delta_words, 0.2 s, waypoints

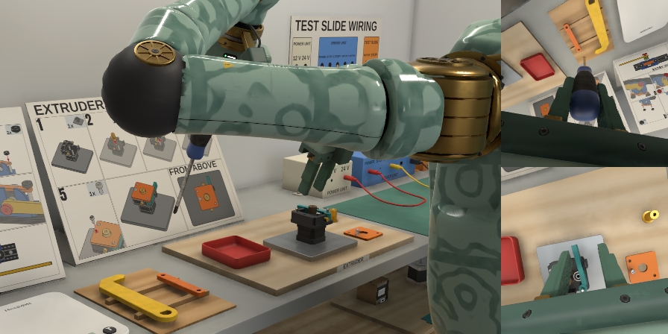R 130 333 1332, -27 92 27, 69 -1 73, 36. L -57 159 1002, -28 92 26, -95 -24 -19, 29. Base. Camera 450, 1 22 98, 100 -4 0

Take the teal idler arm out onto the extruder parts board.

R left 11 near 3 tipleft 1 L right 0 tipaway 0 close 29 B500500500
